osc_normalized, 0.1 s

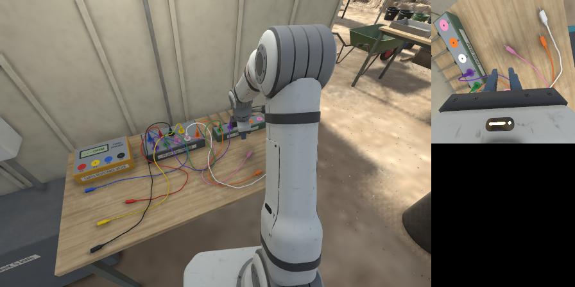R 608 -36 147, 18 -17 -97, -98 0 -18, 24. Base. Camera 4 142 732, 69 -7 -72, -9 -100 0

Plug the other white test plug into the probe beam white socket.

[-0.114, -0.041, 0.003, -0.147, -0.019, 0.050, 0.57, 0.000, 0.000, 0.000]
